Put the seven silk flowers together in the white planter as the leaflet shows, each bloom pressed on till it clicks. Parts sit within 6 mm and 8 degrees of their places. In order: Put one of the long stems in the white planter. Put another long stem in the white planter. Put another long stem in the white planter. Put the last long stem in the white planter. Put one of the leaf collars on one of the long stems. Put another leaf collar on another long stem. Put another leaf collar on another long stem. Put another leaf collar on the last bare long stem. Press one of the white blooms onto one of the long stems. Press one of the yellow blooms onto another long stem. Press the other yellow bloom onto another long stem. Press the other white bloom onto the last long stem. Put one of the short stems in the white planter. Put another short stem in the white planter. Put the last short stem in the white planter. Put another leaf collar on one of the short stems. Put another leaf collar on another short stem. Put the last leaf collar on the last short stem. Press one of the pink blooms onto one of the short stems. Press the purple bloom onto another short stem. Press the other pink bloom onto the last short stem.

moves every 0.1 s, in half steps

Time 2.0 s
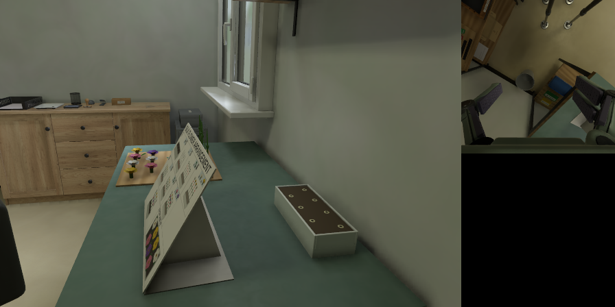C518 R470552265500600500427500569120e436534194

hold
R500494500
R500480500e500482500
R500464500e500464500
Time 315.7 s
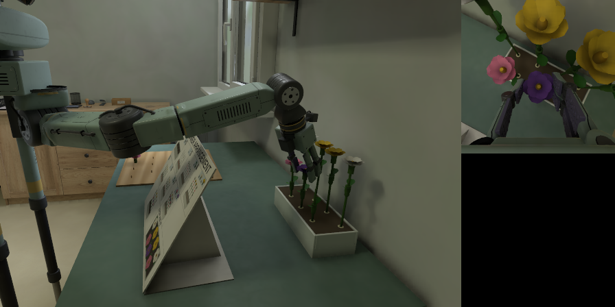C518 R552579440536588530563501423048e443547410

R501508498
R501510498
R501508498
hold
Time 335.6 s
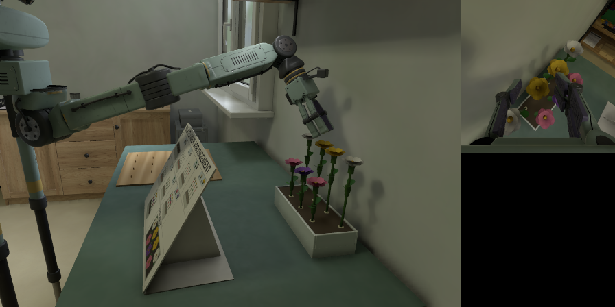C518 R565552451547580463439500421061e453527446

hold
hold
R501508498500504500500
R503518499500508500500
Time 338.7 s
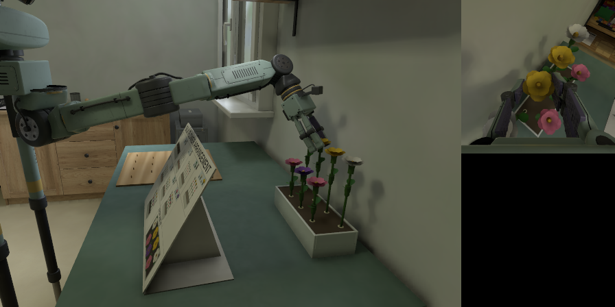C518 R564563452547577457433500426049e454532442

R499508497
R501508498
R500506500
hold
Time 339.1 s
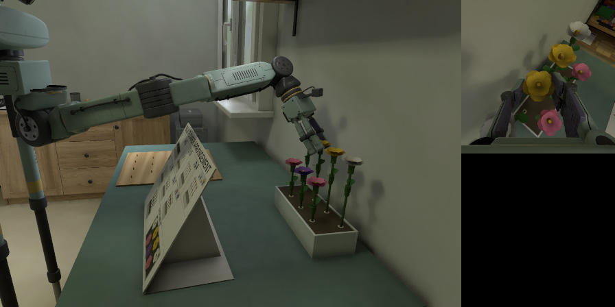C518 R564564452547578458433500426049e454533441

hold
R498500499499500502510
R498500499499500502503
R501500498497500501506
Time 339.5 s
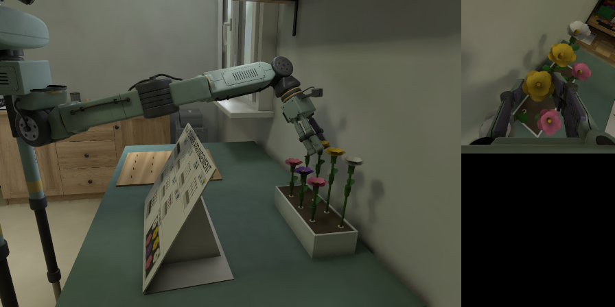C518 R564564452546578457433499426053e454533441

hold
R499500502500500500508
hold
R500498500
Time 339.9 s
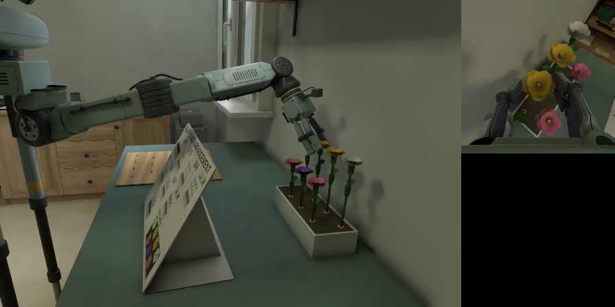C518 R564565452546577457433499426060e454533442

R499490502
R496478505
R494466506
R490458509
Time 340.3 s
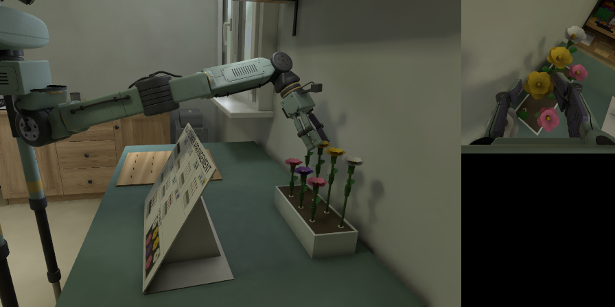C518 R563560453546577457433499426061e454531443

R490454516500498500500
R492456523502496501500
R497472539502488501500
R502490556503482503500
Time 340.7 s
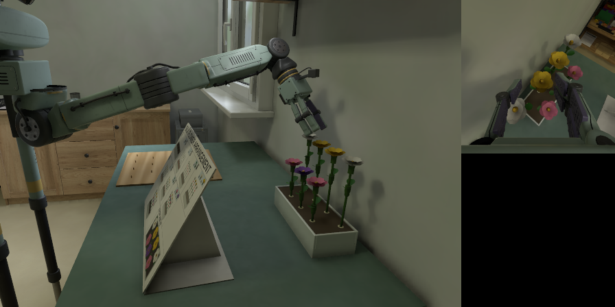C518 R561552458548578460436499423060e453527445

R506500563503482503500
R506502563503484503500
R503502546502490501500
R500502530
